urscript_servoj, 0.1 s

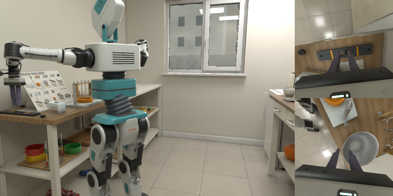R joints 123 46 -125 96 -73 75 -44, 507 -274 1021, 10 -1 -100, 99 -7 10, 36. L joints 113 73 -123 91 -84 79 133, 439 476 932, 0 0 -100, 88 47 0, 28. Torso joints 391. Base. Camera -1151 855 1189, 71 -69 -16, -70 -72 0
servoj([2.1452, 0.7998, -2.1766, 1.6778, -1.2703, 1.3083, -0.7594]) # right
rq_move(182) # right
servoj([1.9661, 1.2819, -2.1431, 1.5876, -1.4627, 1.3827, 2.3246]) # left
rq_move(199) # left
set_torso([0.391])
set_base([0.000, 0.000, 0.0000])

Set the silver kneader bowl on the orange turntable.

servoj([2.0982, 0.8075, -2.1866, 1.6832, -1.2998, 1.2640, -0.7551]) # right
set_base([0.000, 0.000, -0.0001])
